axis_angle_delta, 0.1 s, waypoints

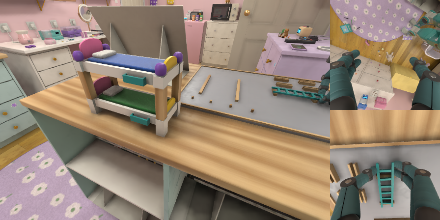R 84 -715 827, -1 0 -100, -34 94 0, 34, tips 0 -25 145, 12 26 146, -12 26 147. L 300 389 1097, 0 0 -100, -76 -65 0, 112, tips 0 66 145, 12 -64 147, -12 -64 147. Base. Head -46 35. Camera 170 -63 1057, 57 -59 -57, -72 -70 0

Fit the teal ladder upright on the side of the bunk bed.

right position: 0.0 0.0 2.0; rotation: 0.27 -0.24 0.93 0.9; gripper: 2.0; thumb: 0.0 1.7 -0.6; index: 0.0 -1.4 -0.4; middle: 0.0 -1.4 -0.4
left position: 0.0 -0.1 0.1; gripper: 11.3; thumb: 0.0 0.0 0.0; index: 0.0 -0.1 0.0; middle: 0.0 -0.1 0.0
base: 0.0 0.0 0.0
